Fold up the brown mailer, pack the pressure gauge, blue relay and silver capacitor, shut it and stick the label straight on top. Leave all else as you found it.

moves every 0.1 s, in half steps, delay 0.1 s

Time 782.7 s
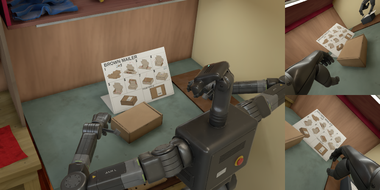C536 R579767631474588539440454565030t515524624i524569625m506570625r490540566l479539559e680715577 L464771559506591542487542410052t515487624i521420625m504420625r488419622l472417609e450738439

R639492546512516514500
R633492544512516514500
R625496541511516512500
R617500538512516511500
R607512538512518511500
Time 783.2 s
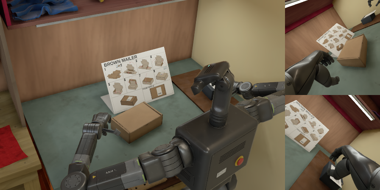C536 R613765642472581552454441567030t515524624i524569625m506570625r490540566l479539559e691706556 L464771558506591542487542410052t515487624i521420625m504420625r488419622l472417609e450738439

R590528536511518512500
R554558531511516512500
R520576524512514511500e491552528 Le500500500
R500556514508510506500e488524535
R495524507503504502500
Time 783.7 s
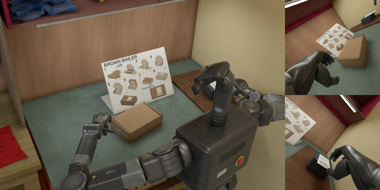C536 R632775650472572563470430566030t515524624i524569625m506570625r490540566l479539559e694722549 L464771558506591542487542410052t515487624i521420625m504420625r488419622l472417609e450738439

hold
hold
hold
hold
R497498500
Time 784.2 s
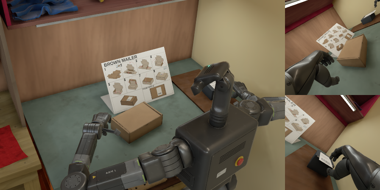C536 R632778651472571565472429565030t515524624i524569625m506570625r490540566l479539559e694722552 L464771558506591542487542410052t515487624i521420625m504420625r488419622l472417609e450738439

R494498501
hold
hold
hold
R493506510t500502500i500498500m500498500
R488516521t500504500
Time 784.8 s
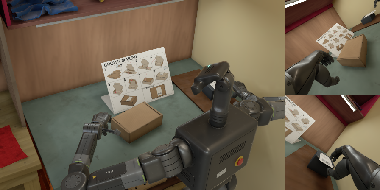C536 R631778651472571565472429565030t515524624i524569625m506570625r490540566l479539559e693722552 L464771558506591542487542410052t515487624i521420625m504420625r488419622l472417609e450738439

R485520529t500502500
R488520528t500504500i500498500m500499500
R487514525t501509498i500495499m500496499r500500498l500500498
R490508522t500504500i500495500m500496500r499500500l501500500
R490504522t500502500i500496500m500496500l500500501e484490533
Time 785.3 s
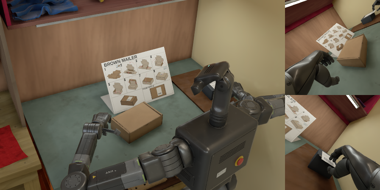C536 R628783658472571565472429565018t516532623i524565625m506566625r490540565l479539559e690723561 L464771559506591542487542410052t515487624i521420625m504420625r488419622l472417609e450738439

R489502519t499500501i500497501m500497501r500500501l500500501e485486531
R491502513t499502500i500496500m500496500e488492521
Rt500503500i500495500m500496500
Rt500504500i500494500m500495500
Ri500495500m500496500
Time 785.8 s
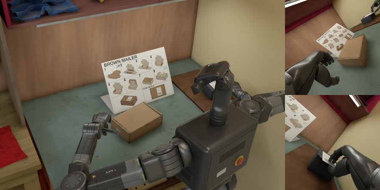C536 R627784661472571565472429565010t515534624i524558626m506560625r490540566l478539560e687721566 L464771559506591542487542410052t515487624i521420625m504420625r488419622l472417609e450738439

R498494499t500503500i500494500m500495500
R499488502t500504500i500499499m500499500
R497480505t500505500m500501500
R495472507t500504499i499495499m500498499
R494464505t500509497i499492499m500495498r500500498l501500498
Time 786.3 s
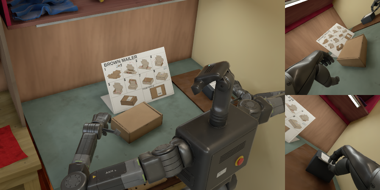C536 R627781661472571565472429565004t515538625i524555625m506557625r490540566l478539560e688721565 L464771558506591542487542410052t515487624i521420625m504420625r488419622l472417609e450738439

R496458502t501513494i498490497m500492496r500500497l501500497
R501448496t502514494i498491496m499493497
R502440490t502514495i498492497m499493497r500500497l501500497
R505434486t502513495r500500497
R503432482l500500498
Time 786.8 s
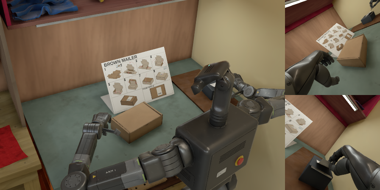C536 R627769661472571565472429565000t515541623i524551625m506553624r490540562l479539556e691720560 L464771559506591542487542410052t515487624i521420625m504420625r488419622l472417609e451738439

R488438475500496500500r500500497l500500498
R469448471500494500500l500500498
R445466467500494500500r500501497l500501498
R426484466500492500500
R413496464500492500500
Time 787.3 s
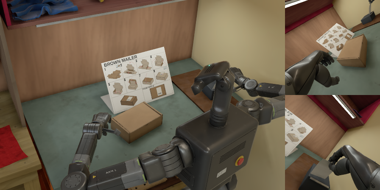C536 R620757654470571564470429564000t515541623i524551625m506553624r490541558l479540553e693715554 L464771558506591542487542410052t515487624i521420625m504420625r488419622l472417609e450738439

R409498463500492500500r499501498l500501499
R403498457500492500500
R400498455500492500500
R397498452500492500500i497492496r500502499l500501499
R390498452500492500500
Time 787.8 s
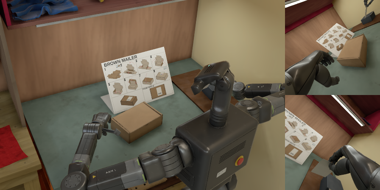C536 R597757644466571562466429562000t515541623i524551625m506553624r490542556l478541551e689714564 L464771558506591542487542410052t515487624i521420625m504420625r488419622l472417609e450738439

R386498450500494500500
R385498449500494500500
R383498448500492500500
R381498446500492500500
R380498445500492500500
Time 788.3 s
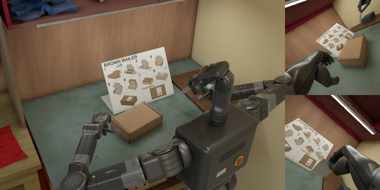C536 R569757632462571560462429560000t514541623i523551625m506553624r490543556l478542551e675720583 L464771559506591542487542410052t515487624i521420625m504420625r488419622l472417609e450738439

R383498448500492500500e386530576
R385498449500492500500
R389496449502492501500
R395498451500494500500
R401498453500494500500e384520534
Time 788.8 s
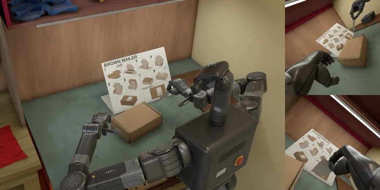C536 R540757619458571557458429557000t515541623i523551625m506553624r490543556l478542551e648728601 L463771559506591542487542410052t515487624i521420625m504420625r488419622l472417609e450738439

R406498456500492500500e391512524
R410498457500492500500e396510516
R416498456500492500500e404514508
R422502455500492500500e411516501
R433510453502492501500e420518495
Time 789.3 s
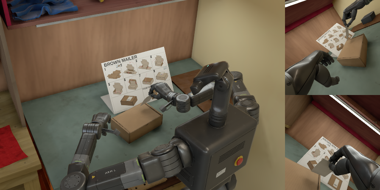C536 R516757608455571554455430555000t515541623i523551625m506553624r490543556l478542551e621733607 L463772559506591542487542410052t515487624i521420625m504420625r488419622l472417609e450738439

R443516453502494501500e430518492
R467512467500496500500t503512496m500493497
R488502486
hold
hold
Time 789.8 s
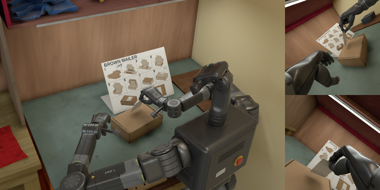C536 R506760601453571553453429553000t515541623i523551625m506553624r490543556l478542551e607736606 L463771558506591542487542410052t515487624i521420625m504420625r488419622l472417609e450738439

hold
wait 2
R506498499
hold
R506498499
hold
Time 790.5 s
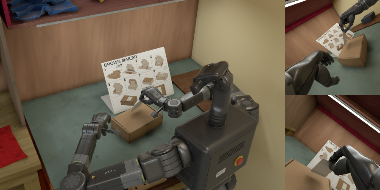C536 R506760601453571553453429553000t515541623i523551625m506552624r490543556l478542551e607736606 L463771559506591542487542410052t515487624i521420625m504420625r488419622l472417609e450738439

hold
R491510513497508505500 L517496529500504500500
R478522524493514507500 L530494558503508500500
R484530516 L542494580503510500500
R502530501498504503500 L543494589502510501500
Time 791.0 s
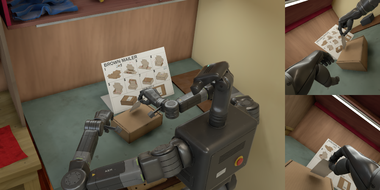C536 R504762604454571553458430557000t515541623i523551625m506552624r490543556l478542551e605738605 L467771565508590543484543411052t515487624i521420625m504420625r488419622l472417609e450740445

R520530482m499492496 L550492596502512501500
R527530475e506520495 L554490601503512500500
R527534475e508518496 L556490605503510500500
R523538477e505520493 L555492609503510500500
R518542481e503524492 L556494608503510500500
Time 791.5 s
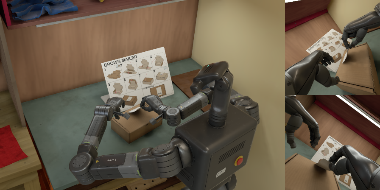C536 R508771599454571553459429558000t515541623i523551625m506552624r490543556l478542551e606743604 L479770590512590543476544414052t515487624i521420625m504420625r488419622l472417609e452746471

R514544483e501524491 L558502602503510500500
R510540490 L559514587504510501500
R506530495t502509497i499494498m499495497 L560528571504510501500
R502516497t501503499i500498499m500498499 L559538556503510500500
Rt500499500i500501500m500501500 L555540543503510500500
